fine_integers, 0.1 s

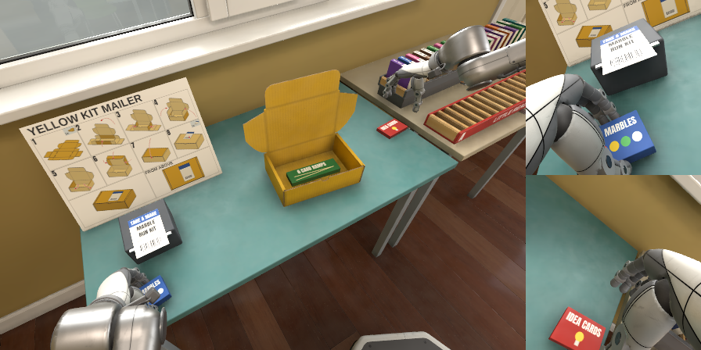R 527 -608 117, 0 0 -100, 96 -29 0, 89, tips 10 -2 134, 25 104 135, 7 104 135, -12 104 132. L 685 277 19, -3 -21 -98, -99 15 0, 53, tips 13 -15 134, 25 -83 135, 6 -84 135, -12 -85 131. Base. Camera 317 232 649, 48 -46 -75, -74 -67 -7
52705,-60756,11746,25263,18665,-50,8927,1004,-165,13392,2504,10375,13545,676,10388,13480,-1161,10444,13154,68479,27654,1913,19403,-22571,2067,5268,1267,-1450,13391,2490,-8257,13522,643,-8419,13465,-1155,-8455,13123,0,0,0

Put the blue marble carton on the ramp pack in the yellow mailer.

52708,-60754,11743,25260,18663,-53,8965,1000,-174,13380,2502,10392,13542,677,10391,13476,-1158,10376,13151,68549,27686,2137,19403,-22571,2070,3654,1338,-3168,13190,2390,-7357,13422,641,-8101,13509,-1104,-8281,13120,-7,0,-1
